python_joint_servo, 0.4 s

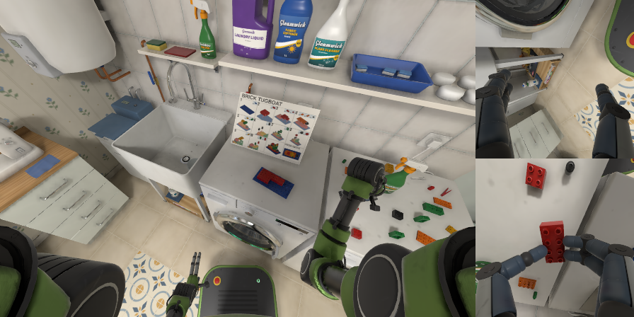R joints 29 7 125 -38 -106 -135, 393 -473 946, 0 -2 -100, 5 100 -2, 21, tips 0 -19 128, 12 19 130, -12 19 130. L joints -7 -34 73 -2 -34 8, 202 220 512, 72 0 -69, -69 0 -72, 126, tips 0 75 145, 12 -74 147, -12 -74 147. Torso joints 595. Base. Head 0 52. Camera 107 0 1595, 62 0 -78, 0 -100 0
right.servo_j([0.508, 0.114, 2.180, -0.664, -1.853, -2.365])
right.gripper.move(0.021)
right.move_thumb(0.000, -0.019, 0.128)
right.move_index(0.012, 0.019, 0.130)
right.move_middle(-0.012, 0.019, 0.130)
left.servo_j([-0.121, -0.593, 1.283, -0.028, -0.585, 0.143])
left.gripper.move(0.126)
left.move_thumb(0.000, 0.075, 0.145)
left.move_index(0.012, -0.074, 0.147)
left.move_middle(-0.012, -0.074, 0.147)
torso.move(0.595)
base.move(0.000, 0.000, 0.000)
head.move(0.001, 0.899)

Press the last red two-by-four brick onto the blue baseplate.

right.servo_j([0.150, 0.050, 2.249, -0.553, -1.762, -2.494])
right.gripper.move(0.006)
right.move_thumb(0.000, -0.016, 0.127)
right.move_index(0.012, 0.018, 0.130)
right.move_middle(-0.012, 0.017, 0.129)
left.servo_j([-0.122, -0.593, 1.283, -0.027, -0.585, 0.143])
